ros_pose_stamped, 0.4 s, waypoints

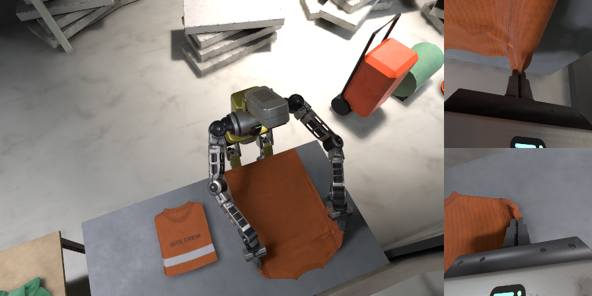R 718 -255 823, 64 0 -77, 0 -100 0, 4. L 704 205 912, 66 -5 -75, 8 100 1, 3. Base. Camera 799 -421 2430, -44 13 -89, 35 94 -4
right_pose: {position: {x: 0.7182, y: -0.2545, z: 0.8233}, orientation: {x: 0.940, y: 0.000, z: 0.341, w: 0.000}}
right_gripper: {position: 0.0036}
left_pose: {position: {x: 0.7044, y: 0.2045, z: 0.9124}, orientation: {x: 0.037, y: 0.933, z: -0.011, w: 0.357}}
left_gripper: {position: 0.0032}
base: {forward: 0.0000, left: 0.0000, turn_left: 0.000}

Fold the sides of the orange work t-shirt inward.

right_pose: {position: {x: 0.7184, y: -0.2545, z: 0.8232}, orientation: {x: 0.940, y: 0.000, z: 0.341, w: 0.000}}
right_gripper: {position: 0.0000}
left_pose: {position: {x: 0.7053, y: 0.1626, z: 0.9281}, orientation: {x: 0.052, y: 0.931, z: -0.017, w: 0.360}}
left_gripper: {position: 0.0003}
base: {forward: -0.0001, left: 0.0000, turn_left: 0.000}
